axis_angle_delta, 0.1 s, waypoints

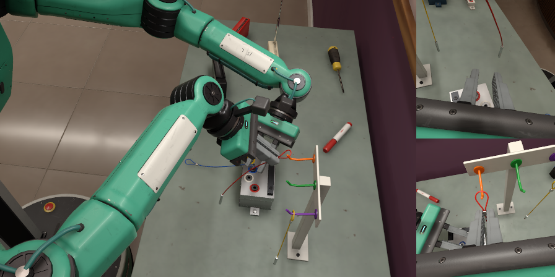R 744 -21 280, 71 1 -70, 1 -100 0, 5. L 719 41 153, -35 -77 -53, -91 42 0, 22. Camera 675 -483 924, -8 60 -79, 99 13 0

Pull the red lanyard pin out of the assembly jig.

right position: 1.5 0.2 -1.5; rotation: -0.01 -1.00 0.00 7.7; gripper: 0.0
left position: -1.9 6.8 3.0; rotation: -0.48 0.04 -0.88 0.1
